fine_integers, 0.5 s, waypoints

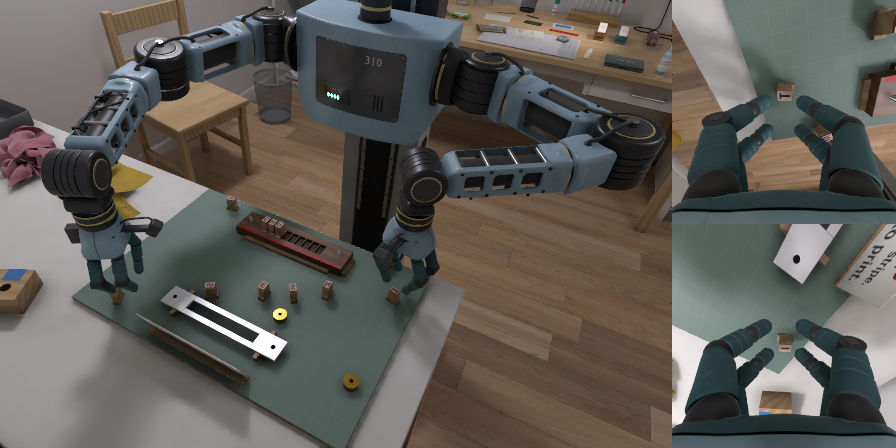R 622 -193 68, -1 0 -100, 84 55 -1, 24, tips 19 -20 131, 19 20 131, -19 20 131, -19 -20 131. L 377 231 63, 0 0 -100, -21 -98 0, 24, tips 19 20 131, 19 -20 131, -19 -20 131, -19 20 131. Base. Camera 915 352 659, -67 -32 -66, -46 89 4
62242,-19290,6768,-14892,-27527,52,2365,1892,-2004,13062,1857,1981,13062,-1857,2037,13055,-1857,-1997,13093,37723,23124,6326,-31187,3389,16,2445,1857,2041,13078,1857,-2024,13130,-1857,-2024,13129,-1857,2024,13130,0,0,0

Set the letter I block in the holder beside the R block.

62750,-19565,4731,-15624,-27249,7,2403,1895,-2010,13059,1857,1990,13057,-1857,2009,13043,-1857,-1965,13087,37683,23138,6338,-31199,3388,13,2417,1857,2034,13048,1857,-2062,13094,-1857,-2062,13094,-1857,2062,13095,-1,-12,0
